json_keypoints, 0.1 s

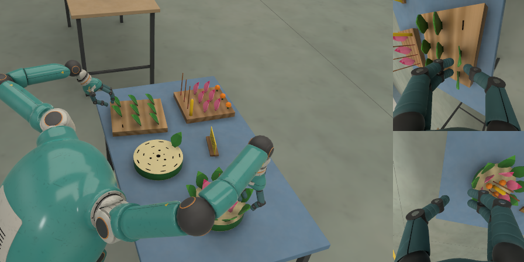R 458 -401 1027, 0 -1 -100, 0 100 -1, 34, tips 0 -26 146, 12 25 147, -12 25 147. L 422 493 879, 53 -26 -81, -73 34 -59, 18, tips 0 18 146, 12 -17 146, -12 -17 147. Base. Camera -245 -919 2024, 50 57 -65, 79 -61 8
{"right": {"points": [458.4, -400.5, 1147.3, 458.2, -428.2, 1027.5, 458.2, -374.4, 1027.1], "thumb": [0.0, -26.0, 145.7], "index": [11.5, 24.9, 146.7], "middle": [-11.5, 24.9, 146.7]}, "left": {"points": [358.7, 524.3, 975.6, 408.6, 499.6, 867.7, 436.1, 486.9, 889.8], "thumb": [0.0, 17.9, 146.0], "index": [11.5, -16.6, 146.5], "middle": [-11.5, -16.8, 146.6]}, "base": [0.0, 0.0, 0.000]}

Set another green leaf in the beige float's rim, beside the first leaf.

{"right": {"points": [458.3, -400.5, 1147.3, 458.1, -428.1, 1027.5, 458.2, -374.6, 1027.1], "thumb": [0.0, -25.9, 145.8], "index": [11.5, 24.7, 146.7], "middle": [-11.5, 24.7, 146.7]}, "left": {"points": [360.1, 523.8, 972.1, 410.0, 499.2, 864.1, 437.6, 486.3, 886.4], "thumb": [0.0, 18.0, 146.0], "index": [11.5, -16.5, 146.5], "middle": [-11.5, -16.7, 146.6]}, "base": [0.0, -0.2, 0.000]}
